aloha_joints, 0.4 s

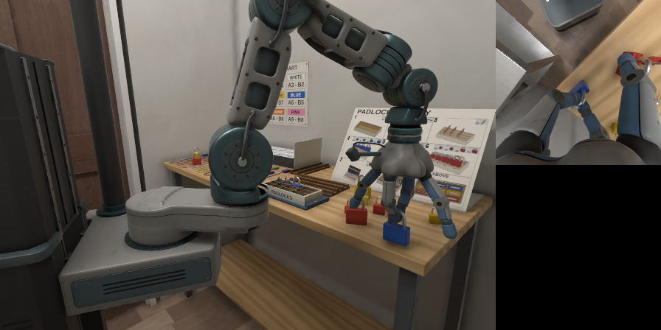R joints 26 -17 10 117 0 53 -31, 536 -122 888, 0 0 -100, 93 38 0, 0, tips 0 -3 156, 97 0 156, 0 4 155, -97 0 156. Torso joints 530. Base. Camera 90 -571 1146, 26 94 -24, 96 -27 -4
[0.448, -0.297, 0.170, 2.050, 0.001, 0.920, -0.542, 0.00, 0.000, -0.003, 0.156, 0.097, 0.000, 0.156, 0.000, 0.004, 0.155, -0.097, 0.000, 0.156, 0.530, 0.000, 0.000, 0.000]

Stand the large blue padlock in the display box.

[0.431, -0.306, 0.149, 2.088, -0.001, 0.904, -0.514, 0.00, 0.000, 0.003, 0.154, 0.099, 0.000, 0.155, 0.000, -0.004, 0.151, -0.098, 0.000, 0.156, 0.530, 0.000, 0.000, 0.000]
